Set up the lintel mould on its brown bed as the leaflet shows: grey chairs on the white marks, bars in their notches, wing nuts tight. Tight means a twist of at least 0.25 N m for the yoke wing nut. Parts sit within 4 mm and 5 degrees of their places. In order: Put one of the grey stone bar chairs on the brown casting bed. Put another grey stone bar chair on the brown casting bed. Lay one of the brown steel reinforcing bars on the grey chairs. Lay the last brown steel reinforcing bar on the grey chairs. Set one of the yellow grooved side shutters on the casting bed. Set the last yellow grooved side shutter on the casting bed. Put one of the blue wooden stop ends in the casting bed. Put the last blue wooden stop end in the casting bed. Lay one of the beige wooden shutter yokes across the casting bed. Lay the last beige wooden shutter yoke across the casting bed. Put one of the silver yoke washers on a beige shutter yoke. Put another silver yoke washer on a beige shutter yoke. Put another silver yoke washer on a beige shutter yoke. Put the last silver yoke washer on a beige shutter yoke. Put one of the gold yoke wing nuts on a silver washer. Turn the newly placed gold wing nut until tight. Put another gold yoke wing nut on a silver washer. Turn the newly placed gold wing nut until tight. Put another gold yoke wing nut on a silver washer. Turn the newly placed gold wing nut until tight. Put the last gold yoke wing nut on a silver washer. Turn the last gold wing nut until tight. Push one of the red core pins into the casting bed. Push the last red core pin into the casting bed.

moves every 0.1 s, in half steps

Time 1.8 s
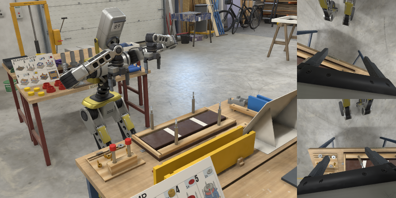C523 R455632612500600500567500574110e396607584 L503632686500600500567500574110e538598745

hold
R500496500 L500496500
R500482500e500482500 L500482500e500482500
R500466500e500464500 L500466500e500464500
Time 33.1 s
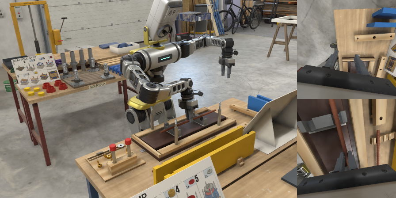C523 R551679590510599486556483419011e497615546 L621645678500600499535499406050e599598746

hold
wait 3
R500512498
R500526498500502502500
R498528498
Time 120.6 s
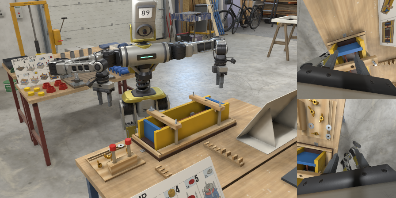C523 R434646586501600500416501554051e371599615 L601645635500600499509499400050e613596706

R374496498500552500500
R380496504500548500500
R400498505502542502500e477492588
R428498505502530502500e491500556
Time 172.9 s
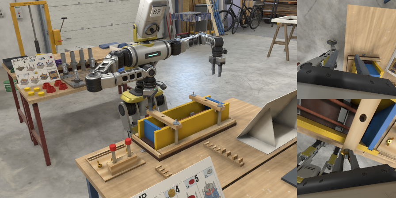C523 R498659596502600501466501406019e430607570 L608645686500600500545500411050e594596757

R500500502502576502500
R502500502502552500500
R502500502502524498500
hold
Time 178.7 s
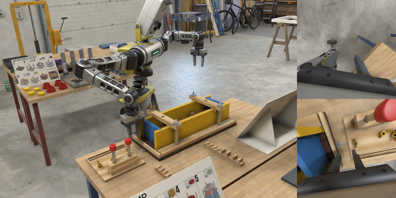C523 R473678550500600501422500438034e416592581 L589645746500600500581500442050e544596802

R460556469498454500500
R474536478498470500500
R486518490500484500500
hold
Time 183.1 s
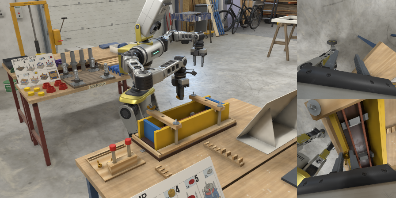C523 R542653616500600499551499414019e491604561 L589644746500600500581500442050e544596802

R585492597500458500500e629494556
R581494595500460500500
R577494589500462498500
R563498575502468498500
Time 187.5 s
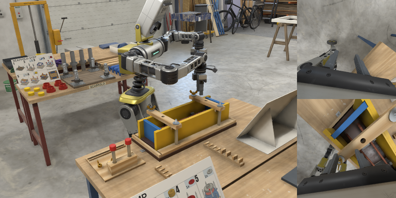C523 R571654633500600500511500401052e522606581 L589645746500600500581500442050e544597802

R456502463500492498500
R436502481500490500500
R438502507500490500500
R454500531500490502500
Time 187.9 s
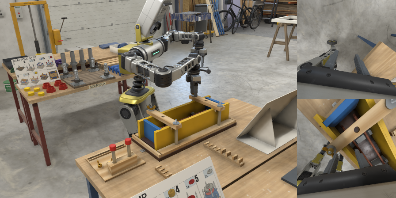C523 R560654629501600501518500402052e514607574 L589645746500600500581500442050e544597802

R485500548500492502500
R513500554500492502500
R545500543500490500500
R566500527500490500500
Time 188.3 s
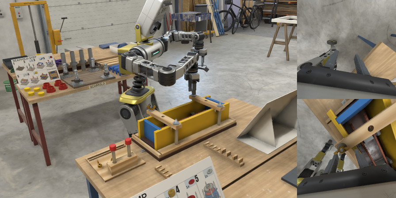C523 R562654639500600500524500403052e521607580 L589644746500600500581500442050e544597802

R568500501500492500500
R554500475500492498500
R525500456500492498500
R495500448500492498500
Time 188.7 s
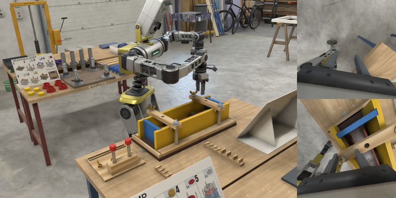C523 R573654637500600500530500405052e524606582 L589645746500600500581500442050e544597802

R463500454500492500500
R440502469500492500500
R438502495500490500500
R448502521500490500500
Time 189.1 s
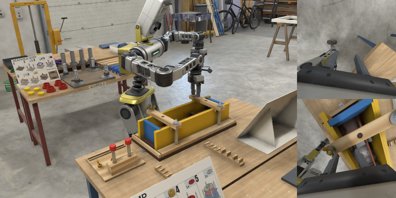C523 R563655629501600500536500407052e515606574 L589645746500600500581500442050e544597802

R477500544500490502500
R503500556500490502500
R535500552500492502500
R561500539500492500500
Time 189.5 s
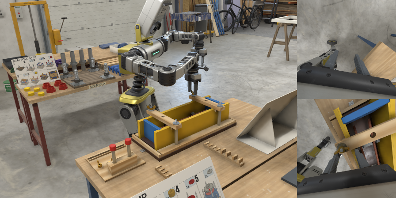C523 R561655637500600500542500409051e521607580 L589645746500600500581500442050e544597802

R566500515502492500500
R558500487502492500500
R533500462500490498500
R507500448500492498500
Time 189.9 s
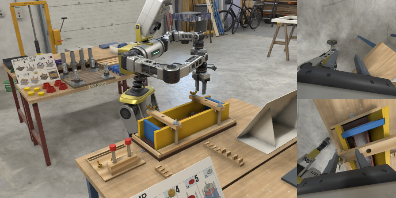C523 R574655637500600501549501413052e525606584 L589645746500600500581500442050e544597802

R473500446500492498500
R447500457500492500500
R440502485500492500500
R446502513500490500500
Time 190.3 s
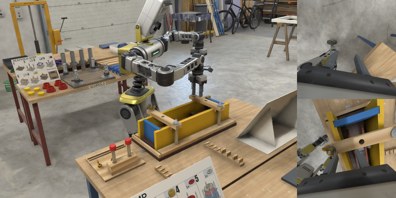C523 R565655629501600501554500416052e517606575 L589645746500600500581500442050e544597802

R467500538498490502500
R491500552498490502500
R525500558500490502500
R551500551502492500500
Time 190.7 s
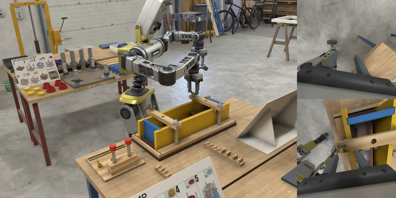C523 R563655638500600500560500420051e522607580 L589644746500600500581500442050e544597802

R562500529502492500500
R560500499500492500500
R540500467500492498500
R515500450500492498500
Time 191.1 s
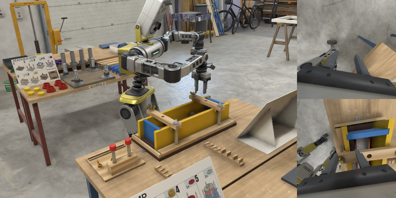C523 R574655640500600500565500424052e527606585 L589645746500600500581500442050e544597802

R483500442500492498500
R457500449500492500500
R444502471500490500500
R444502501500490500500
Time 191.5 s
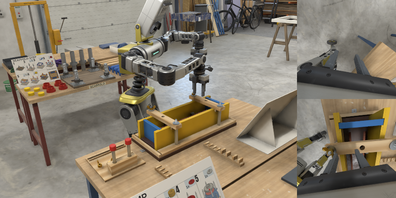C523 R568655630501600501569500428052e518606577 L589645746500600500581500442050e544597802

R460502533500490500500
R483500550500490502500
R513500562500490502500
R539500559500492502500
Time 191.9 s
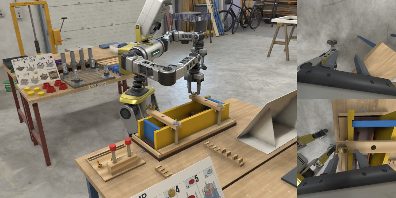C523 R563655637501600500574500432051e522607580 L589645746500600500581500442050e544597802

R549500539
R540500513
R504502500
R468506498
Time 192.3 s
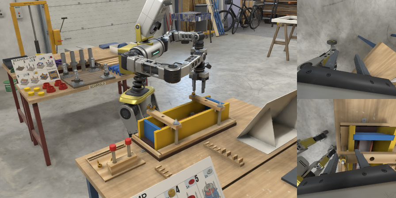C523 R570655644500600500575500434052e527606586 L589645746500600500581500442050e544597802

R458516495
R466522488
R482516490
R494506496
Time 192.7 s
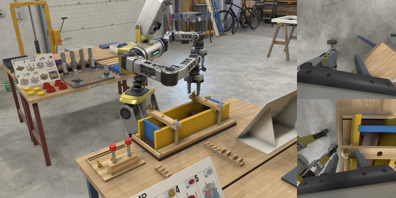C523 R563659642500600501575500434052e523609582 L589645746500600500581500442050e544597802

hold
hold
R500500500500500500460
R500500500500500500460
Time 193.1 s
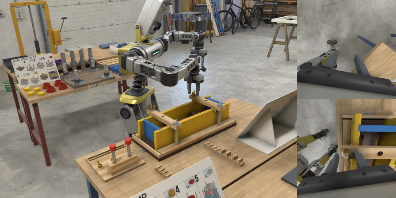C523 R563659642500600501575500434048e523609582 L589645746500600500581500442050e544597802

R500500500500500500460
R498500500500500500480
R498500500500506500500
R500500500500540500500
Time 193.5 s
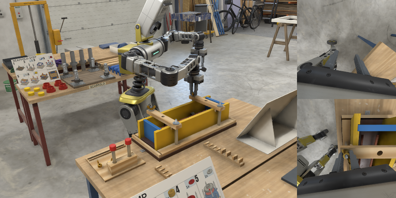C523 R563659642501600500572500430019e523609582 L589645746500600500581500442050e544597802

R500500502500576500500e500498500
R500500502500594500500
R500500502502598500500
R500500502502598500500
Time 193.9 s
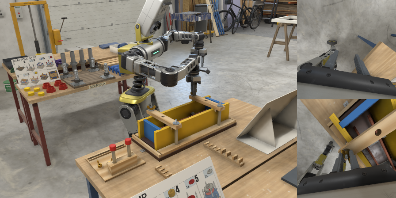C523 R563659642501600500511500401019e523609582 L589645746500600500581500442050e544596802

R500500502502598500500
R498500502502598500500
R498500502502596502500
R500500502502582502500
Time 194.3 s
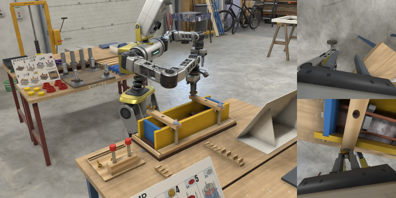C523 R563659642500600500451501413020e523611582 L589645746500600500581500442050e544596802

R500500502500566500500
R500500502500538500500
hold
hold
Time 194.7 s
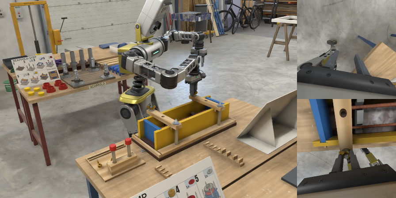C523 R563659642500600500428500431020e523612582 L589645746500600500581500442050e544596802

R500500502500504500515
hold
hold
hold
R500498498
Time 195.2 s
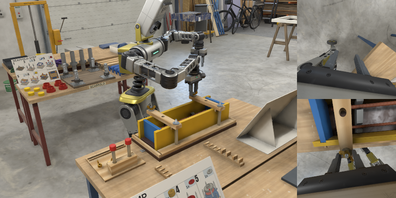C523 R563659642500600500427501432035e523612582 L589645746500600500581500442050e543596802

R500482498
R500460498
R496442494500502500500
R488436484500504500500e494456486
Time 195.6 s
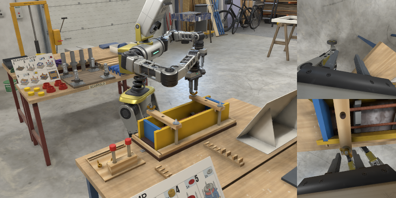C523 R563652641500600500426501432035e523608582 L589645746500600500581500442050e544596802

R469454462500508500500e472462466
R449480439500512500500
R433502419500516500500
R423514407500518502500
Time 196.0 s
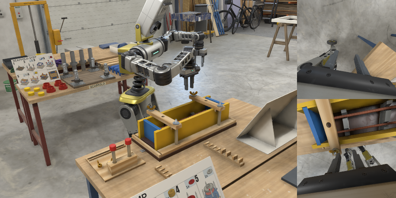C523 R553646629501600500421501439035e511604571 L589645746500600500581500442050e544596802

R417520405500520502500
R415520405500520502500
R413518403500520502500
R413518403500520502500
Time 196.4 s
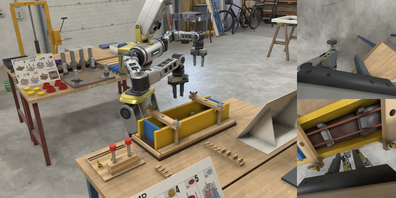C523 R535650609500600501413501451035e482605559 L589645746500600500581499442050e544596802

R413518405500520500500
R413518407498520500500
R413518407498520502500
R411518407500520502500
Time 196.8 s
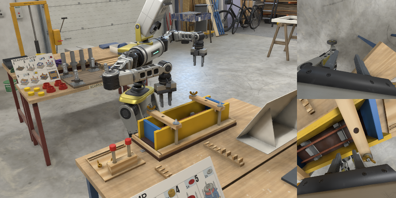C523 R518653591501600500407501463035e449601561 L589645746500600500581499442050e543596802

R409518407500520502500
R409518407498520500500e391468557
R409522411498520500500e407472561
R409526413500520500500
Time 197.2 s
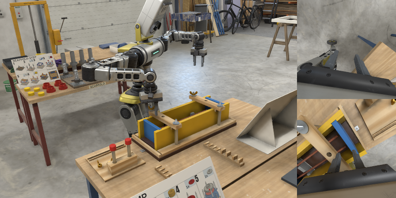C523 R496658569501600500402501479035e424594573 L589645746500600500581500442050e544596802

R407528413500520502500
R409530413498520502500
R409530415498518500500e468488534
R407530417500518500500e476496526
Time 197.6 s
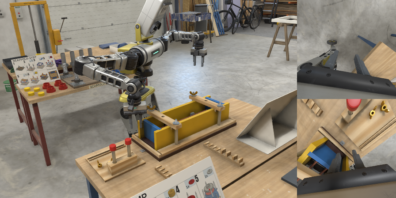C523 R476664551500600500400500493035e414589583 L589645746500600500581500442050e544596802

R405530417500520500500e486498516
R405532417498520502500e494498508
R409532421498520502500e500504500
R415534429498518500500e504514492
